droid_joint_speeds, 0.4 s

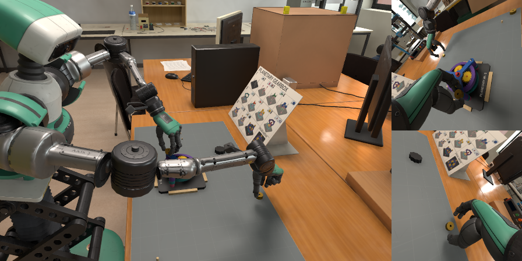R joints 95 22 -89 40 108 -51 -36, 738 -149 782, 0 0 -100, 71 71 0, 48, tips 15 16 124, 24 78 126, 6 78 125, -10 40 66, -22 39 60. L joints 120 53 -115 128 66 -44 42, 454 59 827, -1 0 -100, -71 70 0, 23, tips 16 -28 125, 24 -66 126, 7 -66 125, -10 -42 58, -21 -40 54. Torso joints 157. Base. Camera 401 -784 1377, 16 86 -49, 98 -17 2

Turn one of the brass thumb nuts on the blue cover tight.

[0.01, 0.01, 0.00, 0.02, 0.00, 0.00, 0.02, 0.51, 0.000, 0.000, 0.000, 0.000, 0.000, 0.000, 0.000, 0.000, 0.000, 0.000, 0.000, 0.000, 0.000, 0.000, 0.000, -0.17, -0.53, 0.24, 0.09, -0.48, -1.45, 2.32, 0.76, 0.000, 0.000, 0.000, 0.000, 0.000, 0.000, 0.000, 0.000, 0.000, 0.000, 0.004, 0.008, 0.000, 0.001, 0.004, -0.003, 0.000, 0.000, 0.000]
